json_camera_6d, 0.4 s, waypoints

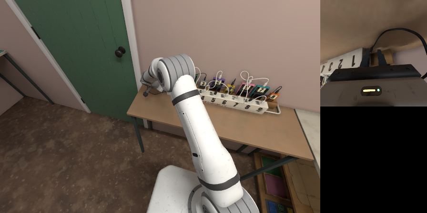R 17 -121 953, 39 16 91, -75 -52 41, 22. Base. Camera 705, 0 -62 -78
{"arm": {"position": [0.017, -0.121, 0.953], "rotation": [-0.533, 0.842, 0.080, -0.751, -0.515, 0.412], "gripper": 0.022}, "base": [0.000, 0.000, 0.000]}

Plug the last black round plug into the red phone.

{"arm": {"position": [0.028, -0.121, 0.975], "rotation": [-0.534, 0.842, 0.081, -0.752, -0.516, 0.410], "gripper": 0.022}, "base": [0.000, 0.000, 0.000]}
